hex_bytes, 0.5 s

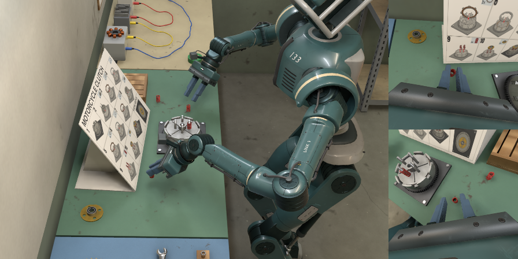R 21 1170 1627, -49 76 -43, -65 1 76, 32. L -96 1150 1206, -69 69 21, 29 0 96, 14. Base. Camera 1236, 2 63 77, 100 -3 0

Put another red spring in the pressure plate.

800800800800800800B648A7DDE6E65F47EC9FEE9F800800800
